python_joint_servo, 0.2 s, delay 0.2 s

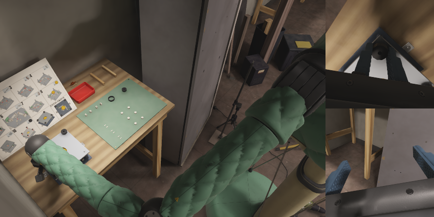R joints -44 21 -20 101 164 -29 -7, 243 -120 693, 80 58 -14, 59 -73 34, 110. L joints 8 64 -6 75 64 -86 -66, 623 856 941, 0 0 -100, 82 57 0, 25. Torso joints 891. Base. Camera -17 894 1983, 44 -45 -78, -69 -72 3
right.servo_j([-0.768, 0.362, -0.345, 1.768, 2.861, -0.511, -0.121])
right.gripper.move(0.110)
left.servo_j([0.135, 1.112, -0.101, 1.311, 1.115, -1.498, -1.147])
left.gripper.move(0.025)
torso.move(0.891)
base.move(0.000, 0.000, 0.000)

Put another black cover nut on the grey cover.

right.servo_j([-0.768, 0.362, -0.344, 1.768, 2.861, -0.510, -0.120])
left.servo_j([0.153, 1.169, -0.198, 1.312, 1.191, -1.439, -1.951])
left.gripper.move(0.000)
